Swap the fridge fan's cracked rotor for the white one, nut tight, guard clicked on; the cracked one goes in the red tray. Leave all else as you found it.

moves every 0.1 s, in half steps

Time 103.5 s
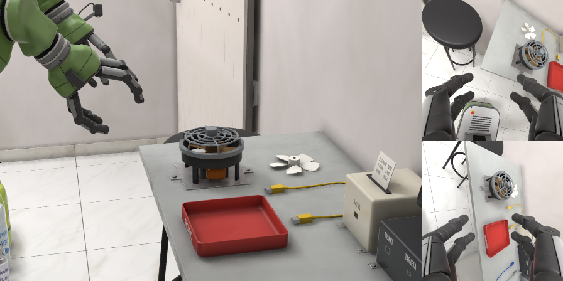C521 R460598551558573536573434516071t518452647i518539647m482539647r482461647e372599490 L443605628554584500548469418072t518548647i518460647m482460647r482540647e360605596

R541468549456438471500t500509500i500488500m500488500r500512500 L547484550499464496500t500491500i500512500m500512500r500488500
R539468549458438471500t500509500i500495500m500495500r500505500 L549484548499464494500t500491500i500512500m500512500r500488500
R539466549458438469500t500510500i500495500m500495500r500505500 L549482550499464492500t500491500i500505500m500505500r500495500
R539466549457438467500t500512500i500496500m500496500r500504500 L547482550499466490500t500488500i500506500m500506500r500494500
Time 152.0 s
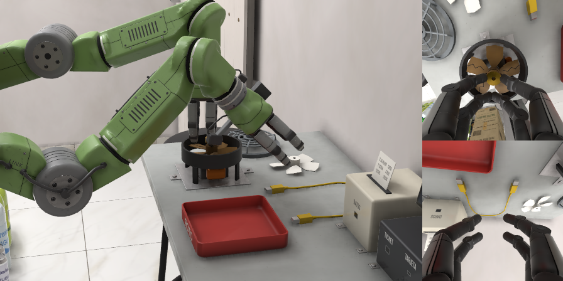C521 R535620554564573525465500594036t518474647i518526646m482526646r482474647e437621517 L497629591500600500497500400019t518519646i518484646m482494646r482504646e421584594

L498502488500436500500r500477487
L500502484500406500500
L504500483500388500500
L508500485498382500500
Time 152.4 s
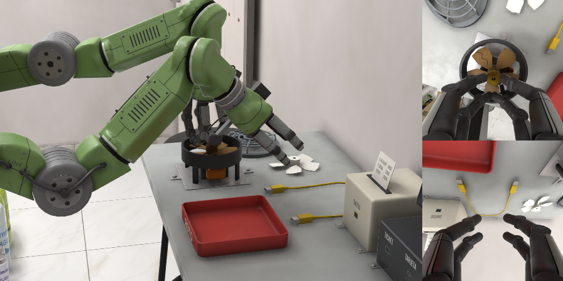C521 R535620554564573525465500594036t518474647i518526646m482526646r482474647e437621517 L497629589500600501554500416019t518519646i518484646m482494646r482504646e423587593

L513500488498382500500e524510495
L513500490500382500500e520498495
L516500496500382500500e518492498
L516500500500382500500
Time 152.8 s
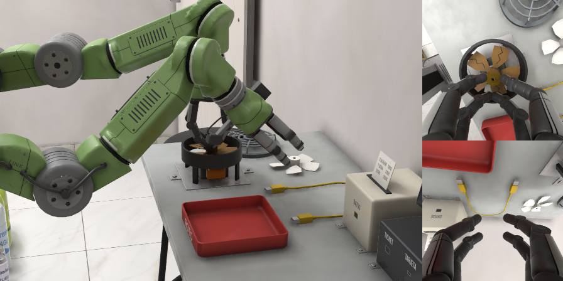C521 R535620554564573525465500594036t518474647i518526646m482526646r482474647e437621517 L501629587500600500600500500019t518519646i518484646m482494646r482504646e426588592

L517498504500382500500e520500501
Re502498500 L515498508500382500500e519500504
L512498513500384498500e515502506
Re502498502 L510498515500384498500e513504506
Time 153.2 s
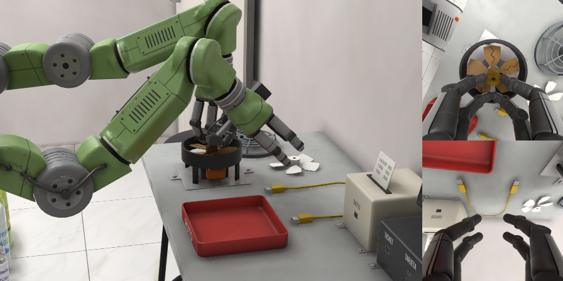C521 R535620554564573525465500594036t518474647i518526646m482526646r482474647e437621517 L505629588500600500563500577019t518518646i518483646m482494646r482504646e430588592

L506498517500382500500e511502509
Re502498502 L503498520500382500500e509502509
L499498520500382500500e501500510
L494496519500382498500e499500510
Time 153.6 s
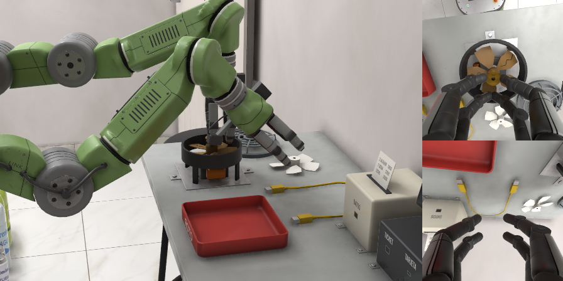C521 R535620554564573525465500594036t518474647i518526646m482526646r482474647e437621517 L506629592500600500480500598019t518518646i518483646m482494646r482504646e431588594

L490496517500384498500e497502508
L486496516500384500500e495502507
Re502500500 L484498514500382500500e491496507
L481496510500382500500e489498506
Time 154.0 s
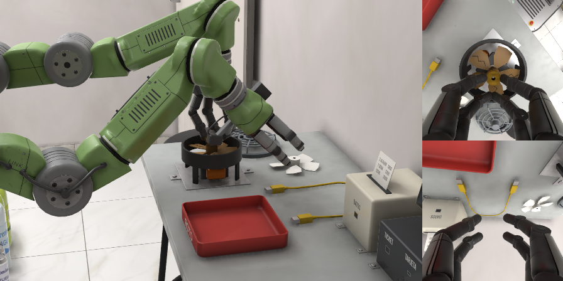C521 R535620554564573525465500593036t518474647i518526646m482526646r482474647e436621517 L504629595500600500417500556019t518518646i518484646m482494646r482504646e429588595

Re502502502 L479496507500382500500e486498504
L478498503500382500500e486500502
L480498499500396500500e492506501
L485498496500422500500e496508501
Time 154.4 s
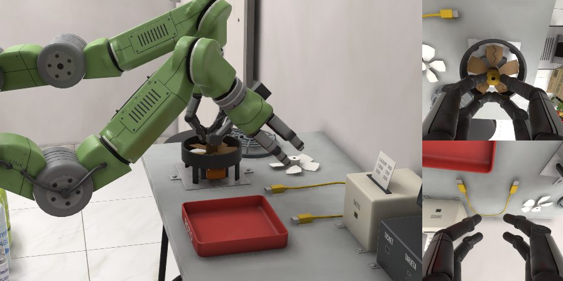C521 R535620554564573525465500594036t518474647i518526646m482526646r482474647e437621517 L500628595500600500405500468019t518518646i518483646m482494646r482504646e426589595

L490498497500452500500
L494496499500480500500
hold
hold
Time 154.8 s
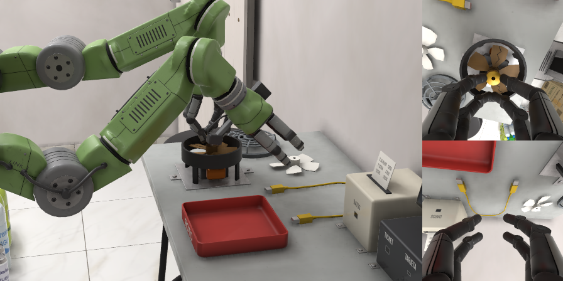C521 R535620554564573525465500594036t518474647i518526646m482526646r482474647e437621517 L499628595500600501411500454019t518518646i518483646m482494646r482504646e425590595

L496494501
L496488501
L498482500
L498474500
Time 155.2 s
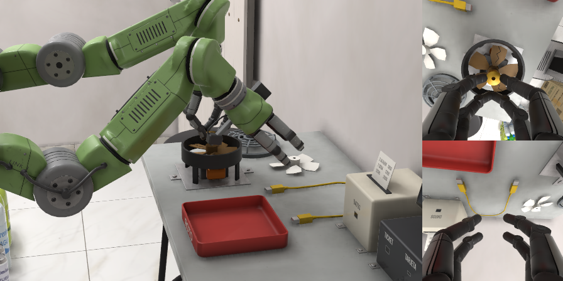C521 R535620554564573525465500594036t518474647i518526646m482526646r482474647e437621517 L499626595500600500411500455019t518518646i518484646m482494646r482504646e426588595

L495462507501506496500
L492454517503512492500
L488472530506522485500
L485494540508530481500e463528513
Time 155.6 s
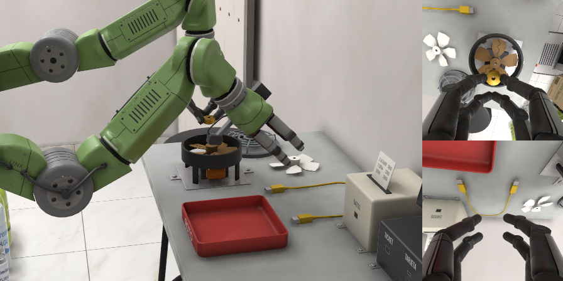C521 R535620554564573525465500593036t518474647i518526646m482526646r482474647e437621517 L498619600509600503406510466019t518519646i518484646m482494646r482504646e422586596

Re502498502 L484508544509534479500e457540514
R496498502 L486510546513534478500
R487498512500496500500 L486512546515534478500
R477498525498494502500 L486512546515534478500
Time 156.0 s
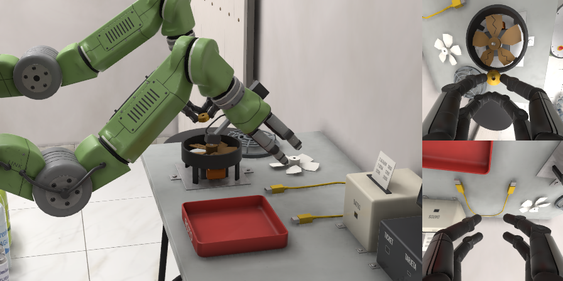C521 R534620556564573526463500593036t518474647i518526646m482526646r482474647e436621517 L496622610527596508404528493019t518519646i518484646m482494646r482504646e412596599

R465496541498490502500 L484512544518534480500
R453496555498486502500 L484512546520532479500
R444496566498482502500 L486512546521532479500
R437496573499482504500 L486512546522530481500
